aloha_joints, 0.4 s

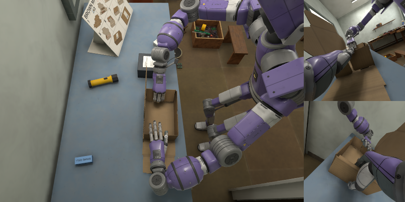R joints 99 31 -93 91 100 -41 -39, 484 30 33, 1 11 -99, 6 99 11, 33, tips 16 21 124, 21 68 125, 4 69 124, -13 71 121. L joints 66 33 -10 38 97 -105 -95, 494 271 6, -12 -54 -84, -15 84 -52, 28, tips 52 -105 73, 27 -143 97, 4 -153 102, -18 -144 98. Torso joints 425. Base. Camera 576 529 948, -4 -46 -89, -100 3 4
[1.158, 0.570, -0.179, 0.671, 1.699, -1.832, -1.660, 0.29, 0.052, -0.105, 0.073, 0.027, -0.143, 0.097, 0.004, -0.153, 0.102, -0.018, -0.144, 0.098, 1.727, 0.541, -1.624, 1.586, 1.753, -0.715, -0.676, 0.35, 0.016, 0.021, 0.124, 0.021, 0.068, 0.125, 0.004, 0.069, 0.124, -0.013, 0.071, 0.121, 0.425, 0.000, 0.000, 0.000]

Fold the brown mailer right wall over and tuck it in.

[1.160, 0.565, -0.189, 0.657, 1.687, -1.829, -1.658, 0.30, 0.052, -0.104, 0.075, 0.027, -0.143, 0.097, 0.004, -0.153, 0.102, -0.019, -0.140, 0.103, 1.717, 0.559, -1.625, 1.590, 1.746, -0.714, -0.690, 0.19, 0.016, 0.029, 0.122, 0.021, 0.060, 0.124, 0.004, 0.063, 0.124, -0.013, 0.070, 0.121, 0.425, 0.000, 0.000, 0.000]
